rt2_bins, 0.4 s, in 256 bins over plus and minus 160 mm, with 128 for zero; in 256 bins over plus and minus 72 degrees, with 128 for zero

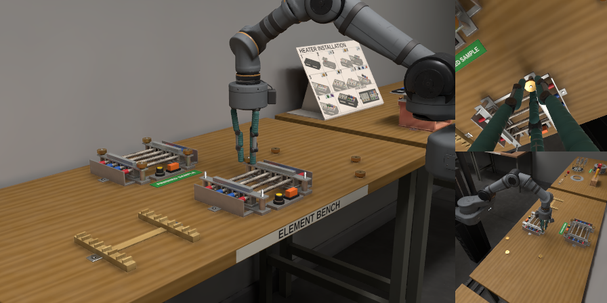R 615 194 56, -1 0 -100, 21 -98 0, 26. Base. Camera -287 1232 487, 66 -70 -29, -73 -68 -1

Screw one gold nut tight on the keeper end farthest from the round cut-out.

0 128 128 128 128 128 148 184 128 128 128
